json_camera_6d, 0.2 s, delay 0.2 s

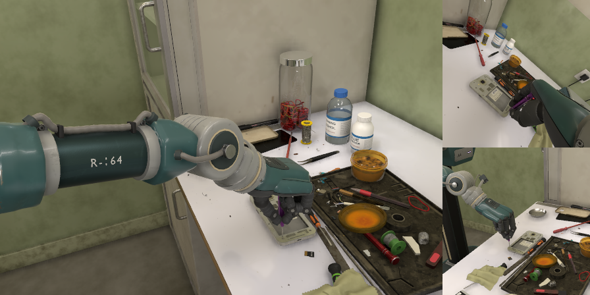R 93 105 587, 16 80 57, 85 -41 33, 0, tips 15 40 124, 24 56 126, 6 51 125, -10 41 61, -21 40 55. Camera 447, -8 -87 -49
{"arm": {"position": [0.093, 0.105, 0.587], "rotation": [-0.499, -0.433, 0.750, 0.851, -0.408, 0.331], "gripper": 0.000, "thumb": [0.015, 0.040, 0.124], "index": [0.024, 0.056, 0.126], "middle": [0.006, 0.051, 0.125], "ring": [-0.010, 0.041, 0.061], "little": [-0.021, 0.040, 0.055]}}

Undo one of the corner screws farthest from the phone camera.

{"arm": {"position": [0.092, 0.104, 0.588], "rotation": [-0.049, -0.530, 0.847, 0.979, -0.194, -0.065], "gripper": 0.000, "thumb": [0.015, 0.042, 0.123], "index": [0.024, 0.053, 0.125], "middle": [0.006, 0.050, 0.124], "ring": [-0.010, 0.041, 0.061], "little": [-0.021, 0.040, 0.056]}}
